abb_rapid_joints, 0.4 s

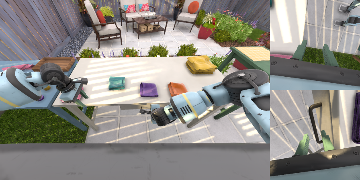R joints 103 24 -131 112 -152 63 27, 444 -121 753, 50 2 -86, 86 2 51, 34. L joints 86 63 -72 113 -96 83 -42, 439 289 912, 0 -17 -99, -100 1 0, 45. Torso joints 452. Base. Head 0 52. Camera 162 0 1361, 62 0 -78, 0 -100 0
T_ROB_R: MoveAbsJ [103.0,23.8,-130.9,112.0,-152.2,63.0,27.0], vmax, fine, tool0;
T_ROB_R: g_MoveTo 33.6;
T_ROB_L: MoveAbsJ [85.9,62.9,-72.0,113.1,-95.6,82.7,-42.5], vmax, fine, tool0;
T_ROB_L: g_MoveTo 44.8;
Set_torso [452.2];
Set_base [0.0,0.0,0.0];
Set_head [-0.1,51.5];

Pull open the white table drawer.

T_ROB_R: MoveAbsJ [98.6,24.5,-127.7,107.5,-153.1,61.9,23.3], vmax, fine, tool0;
T_ROB_L: MoveAbsJ [85.8,62.8,-72.1,113.0,-95.6,82.6,-42.5], vmax, fine, tool0;
Set_head [0.1,51.5];
